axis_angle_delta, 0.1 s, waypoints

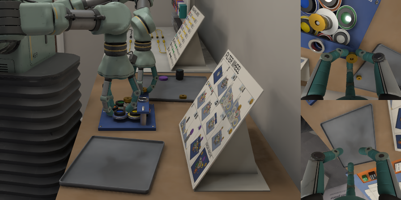R 457 -302 158, 0 0 -100, 69 -73 0, 46, tips 0 -31 146, 27 16 147, -27 15 146. L 445 103 79, 0 0 -100, -88 48 0, 24, tips 0 22 148, 16 -5 146, -16 -13 146. Base. Camera 753 -1381 573, -17 93 -33, 98 19 1

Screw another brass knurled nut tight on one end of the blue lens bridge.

right position: 0.0 0.0 0.0; rotation: -0.01 -0.20 0.98 0.3; gripper: 4.5; thumb: 0.0 0.1 0.0; index: 0.0 0.0 0.0; middle: 0.0 0.0 0.0
left position: 0.0 0.1 0.0; rotation: 0.03 -0.04 -1.00 3.0; gripper: 0.9; thumb: 0.0 -1.8 -0.8; index: -1.4 1.1 -0.9; middle: 1.8 1.3 -1.0
base: 0.0 0.0 0.0
